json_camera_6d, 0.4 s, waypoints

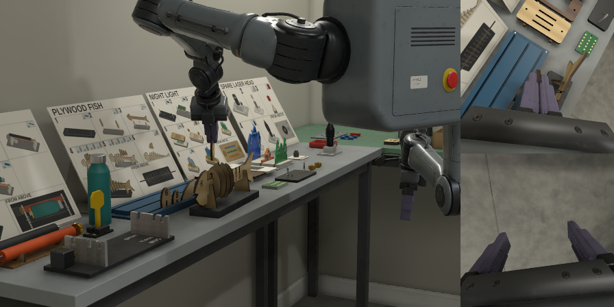R 499 160 2152, -4 97 24, 28 -22 93, 94. L -49 -46 2077, 6 76 65, 99 1 -11, 5. Base. Camera 1321, -1 -99 -16
{"right": {"position": [0.499, 0.160, 2.152], "rotation": [-0.959, -0.103, 0.265, 0.282, -0.217, 0.935], "gripper": 0.094}, "left": {"position": [-0.049, -0.046, 2.077], "rotation": [0.088, -0.655, 0.751, 0.994, 0.011, -0.107], "gripper": 0.005}, "base": [0.000, 0.000, 0.000]}

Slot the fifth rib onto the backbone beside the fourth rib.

{"right": {"position": [0.499, 0.160, 2.153], "rotation": [-0.959, -0.103, 0.265, 0.282, -0.218, 0.934], "gripper": 0.094}, "left": {"position": [-0.032, -0.047, 2.045], "rotation": [-0.327, -0.644, 0.691, 0.925, -0.069, 0.374], "gripper": 0.000}, "base": [0.000, 0.000, 0.000]}
